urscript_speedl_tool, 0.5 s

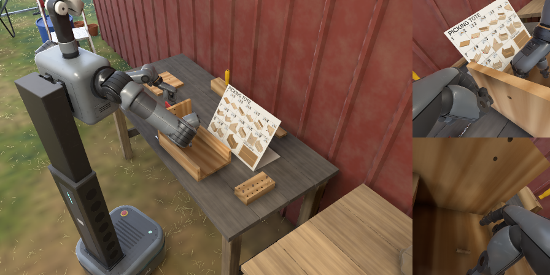R -107 1202 1389, 1 100 0, -6 0 100, 69, tips 17 -12 122, 29 104 124, 6 44 75, -13 40 66. L -212 1079 1529, 4 97 -24, -99 0 -16, 0, tips 37 -63 102, 25 -43 65, 6 -40 65, -13 -37 60. Base. Camera 2048, -1 66 76, 100 1 0

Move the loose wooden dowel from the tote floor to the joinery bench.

speedl(in_tool([0.001, 0.000, 0.013, 0.00, 0.00, 0.00]), a=5) # right
rq_move(121) # right
set_thumb([0.000, 0.024, 0.002]) # right
set_index([-0.002, -0.036, -0.006]) # right
set_middle([0.000, 0.000, 0.000]) # right
set_ring([0.000, 0.000, 0.000]) # right
speedl(in_tool([0.000, 0.000, 0.000, 0.00, 0.00, 0.00]), a=5) # left
rq_move(255) # left
set_thumb([0.000, 0.000, 0.000]) # left
set_index([0.000, 0.000, 0.000]) # left
set_middle([0.000, 0.000, 0.000]) # left
set_ring([0.000, 0.000, 0.000]) # left
set_base([0.000, 0.000, 0.000])
